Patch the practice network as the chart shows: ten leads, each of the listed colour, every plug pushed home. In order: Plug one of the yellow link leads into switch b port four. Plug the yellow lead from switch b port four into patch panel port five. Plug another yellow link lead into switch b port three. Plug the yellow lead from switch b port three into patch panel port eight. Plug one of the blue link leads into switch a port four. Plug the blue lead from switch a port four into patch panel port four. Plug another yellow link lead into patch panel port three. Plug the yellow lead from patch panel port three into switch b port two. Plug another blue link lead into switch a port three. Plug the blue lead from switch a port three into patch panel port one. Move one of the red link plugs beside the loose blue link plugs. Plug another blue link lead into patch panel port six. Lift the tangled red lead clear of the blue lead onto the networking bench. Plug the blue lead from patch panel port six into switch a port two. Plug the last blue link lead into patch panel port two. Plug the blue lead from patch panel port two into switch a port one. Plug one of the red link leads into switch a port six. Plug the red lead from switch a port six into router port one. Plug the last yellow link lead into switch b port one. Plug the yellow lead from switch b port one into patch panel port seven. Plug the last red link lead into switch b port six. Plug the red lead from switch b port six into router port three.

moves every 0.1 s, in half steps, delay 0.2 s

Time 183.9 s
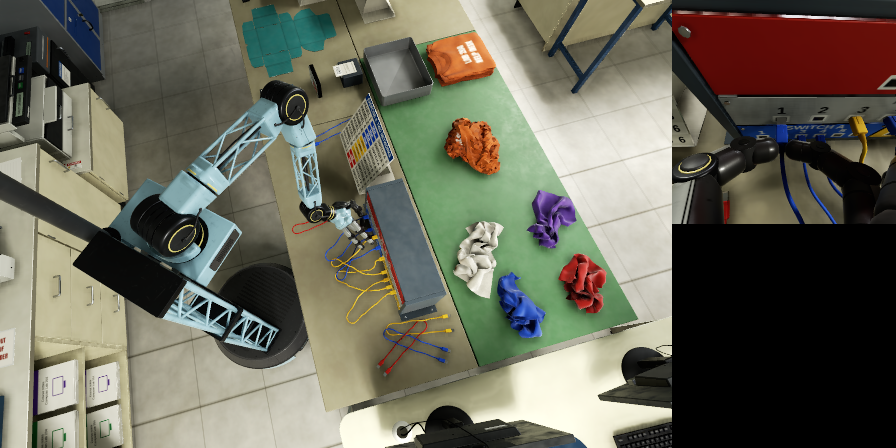C568 R511888415573567513518499402006t500482659i530627655m500511661r470626655e449735449

R514500502
R520502504
R522504505
R522504505
R523504507
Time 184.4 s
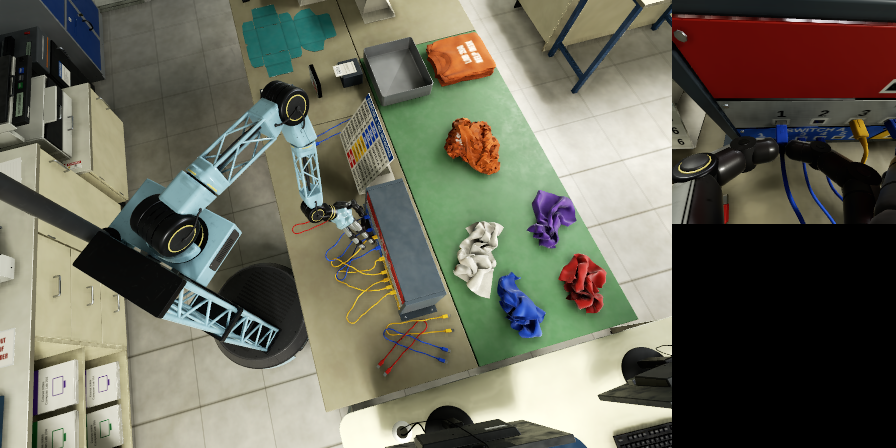C568 R512888416573567513518499402006t500482659i530627655m500512661r470626655e450735448

hold
hold
R512502503
hold
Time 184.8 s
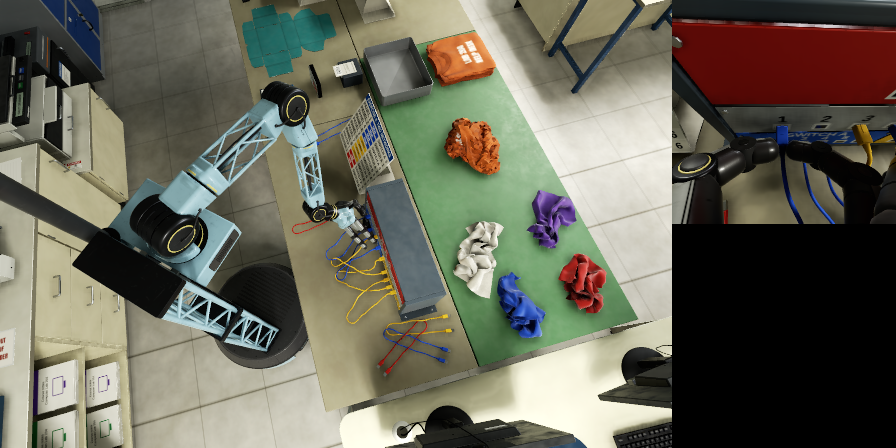C568 R514888416573567513518499402006t500483658i530627655m500512660r470626655e450735448

Rt500507497m500488495
R505502502t500502499m500496498
R499500498t500499500m500500501
R497500499m500501500e494502505
R496500500t500499500
R483494497t500498500m500502500
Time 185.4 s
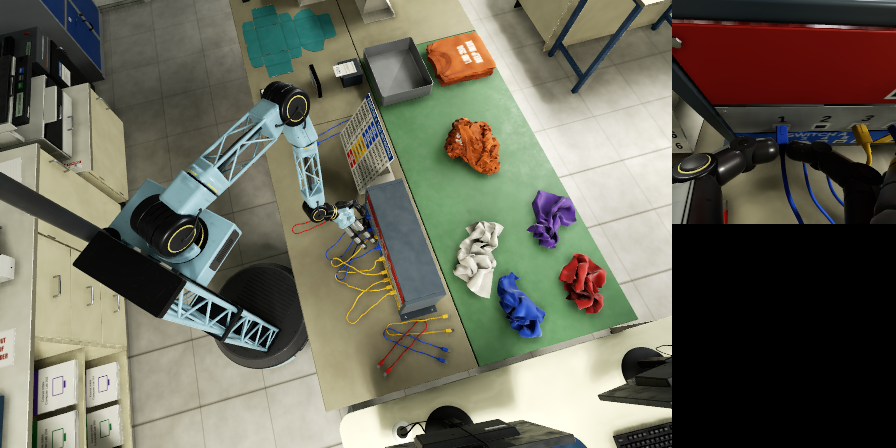C568 R514888416573567513518499402007t500482658i530627655m500512660r470626655e450735448

R470484488t500497500m500505500
R453470471500504500500t500494500i500499501m500508500r500499501
R447458452500508500500t500496500m500506500e490468507
R455450433498514501500t500498500
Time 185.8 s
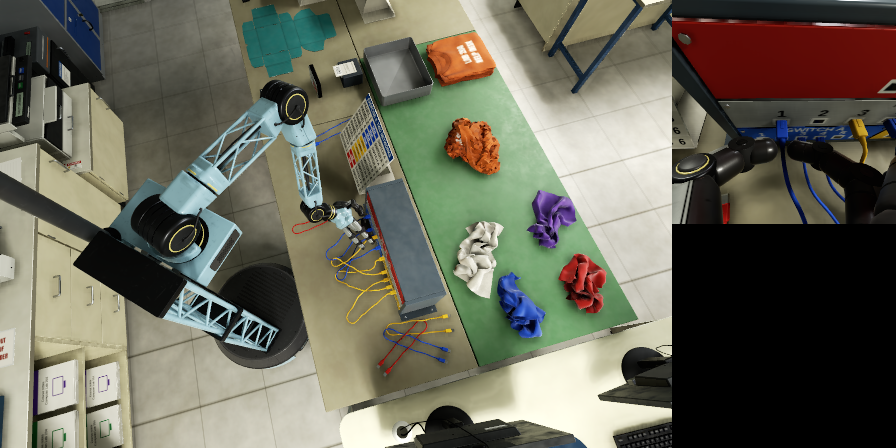C568 R510886415573567513518499402012t500480658i530626655m500516660r470626655e449733449

R471446416497520504500i500499501r500499501
R484446406497524504500e523450474
R490448403497524504500e524454471
R488452404497526504500e525456468
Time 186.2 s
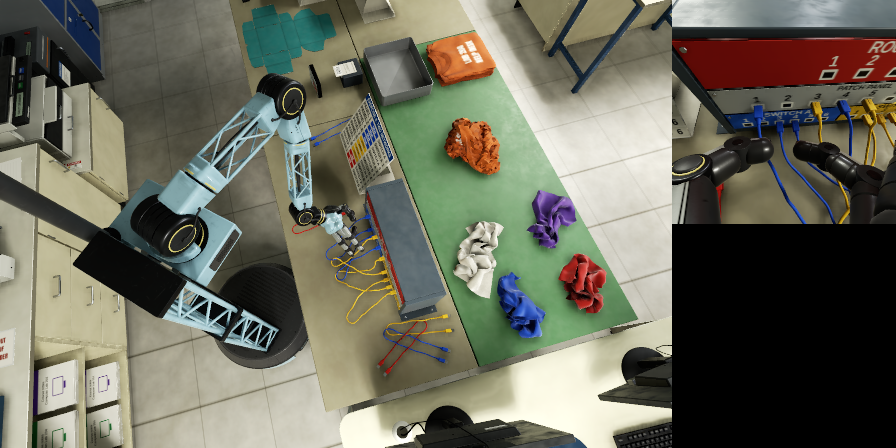C568 R501876400573568504507499400020t500477658i530625656m500520661r470625656e451724447

R488454404497526504500e529456462
R491456400497526504500e530458460
R492458398498526505500e531458457
R491458400498526505500
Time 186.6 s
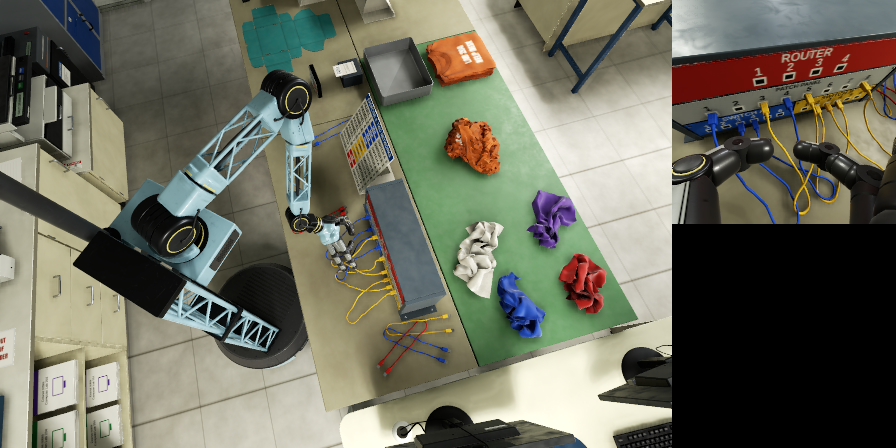C568 R499866380571570491490497401020t500477658i530625657m500520661r470625657e456715439

R489460401498526505500
R489460401498526505500
R489460401498526505500e526458448
R489460401498526505500e524458447
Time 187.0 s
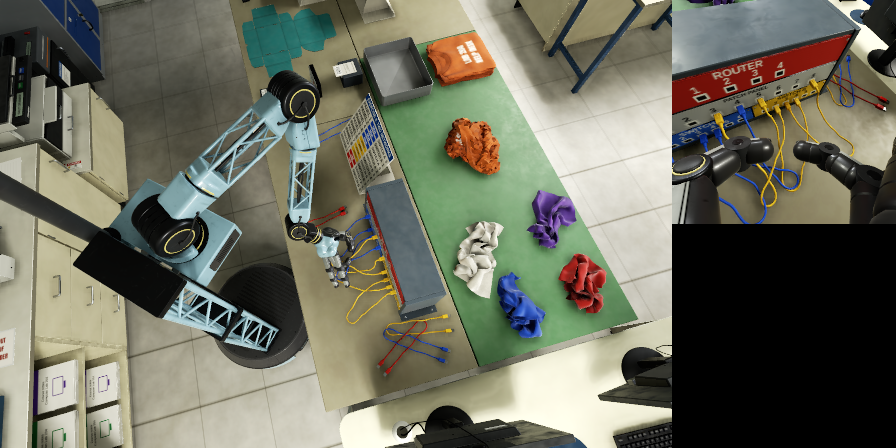C568 R497859362566572479474496403020t500477658i530625657m500520661r470625657e462708431

R488460400497528504500e524460442
R489464397500528504500e527458434
R491468396500528504500e527460430
R489472401500526504500e525464431
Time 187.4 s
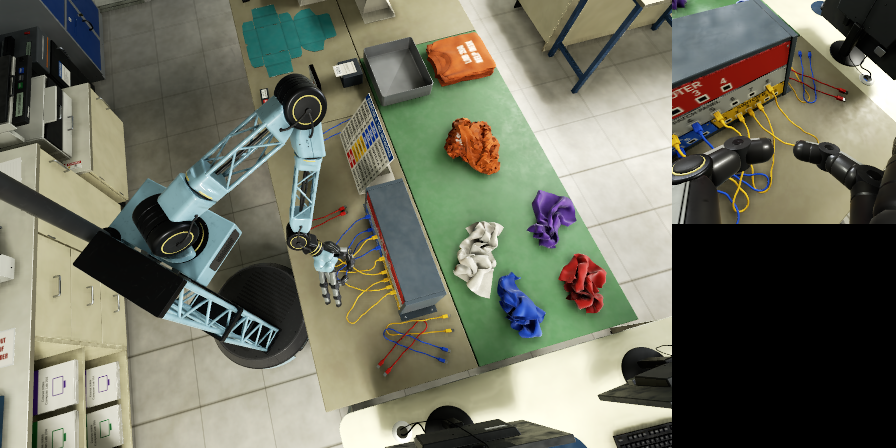C568 R494850338558574465455494411020t500477658i530625657m500520661r470625657e469698415

R490474408498524505500e520466435
R490478423500520504500e515474447
R494484441500516504500e510480460
R496492469
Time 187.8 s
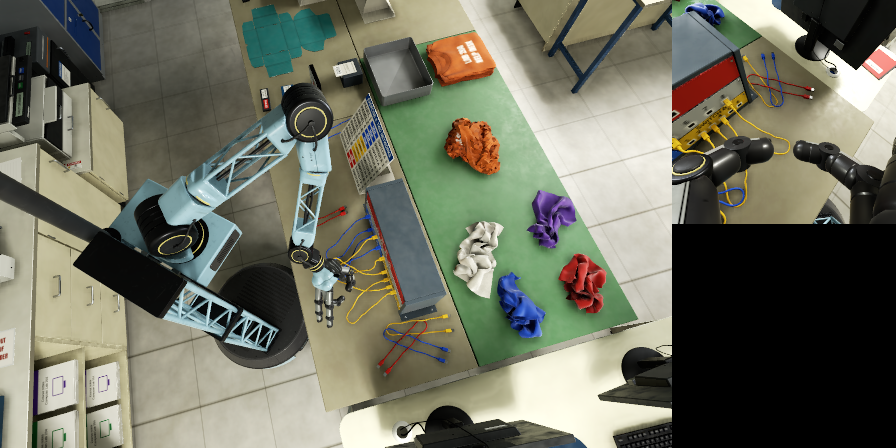C568 R492845320550575457442493419020t500477658i530625657m500520661r470625657e473692404

hold
hold
hold
hold
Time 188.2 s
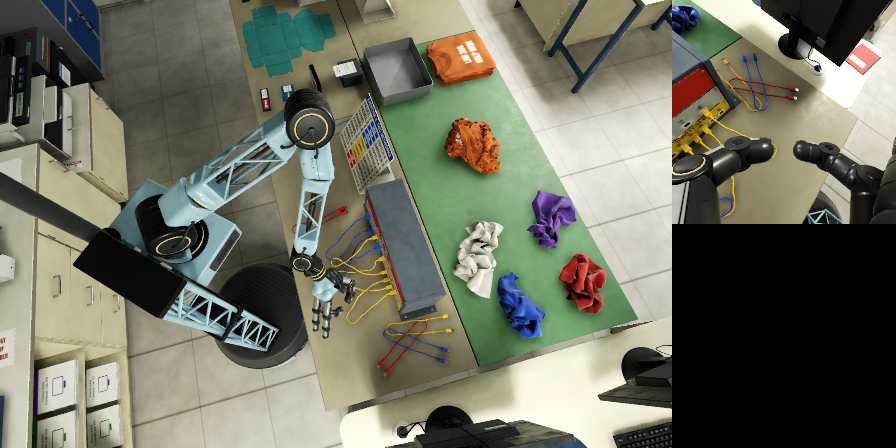C568 R491843312545576454436491423020t500477658i530625657m500520661r470625657e474689399

R500508500e498508501
R500520500e500522500
R500536500e501536502
R500548500e503548501
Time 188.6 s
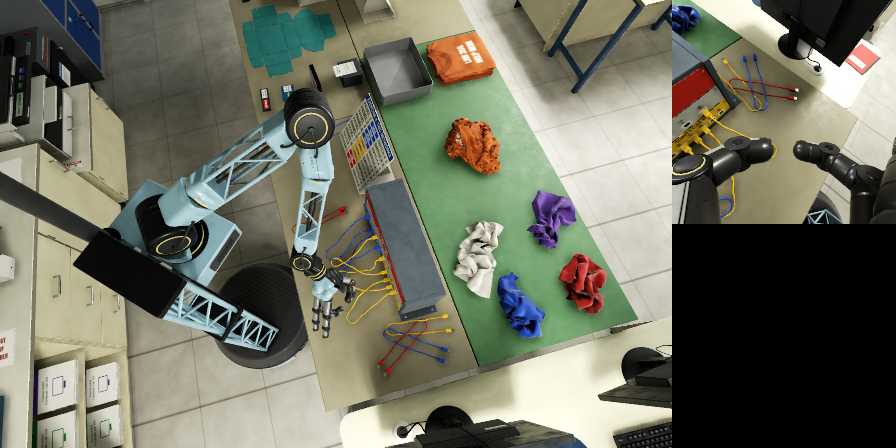C568 R491844312545576454436491423020t500477658i530625657m500520661r470625657e474691399

R500556500e504558500
R500552500e504554500
R498544501e502544499
R498540501e499540498
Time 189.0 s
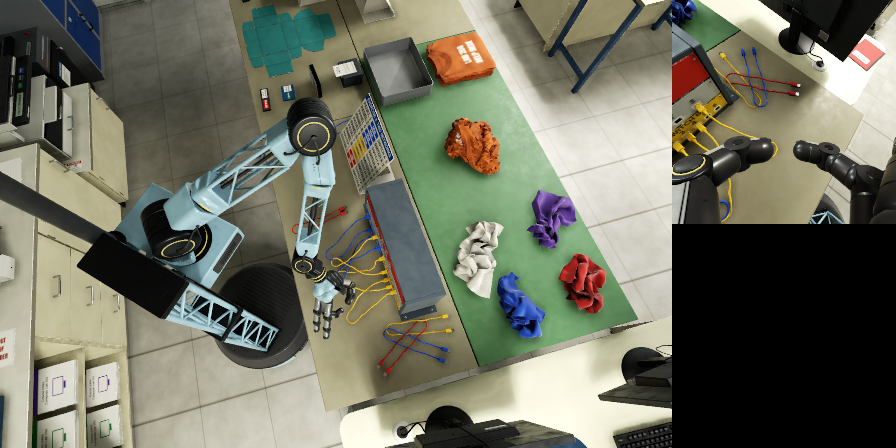C568 R492853312545576454436491423020t500477658i530625657m500520661r470625657e475699399

R500540500e497540499
R500546500e500546500
R500546500e500546500
R500544500e500544500
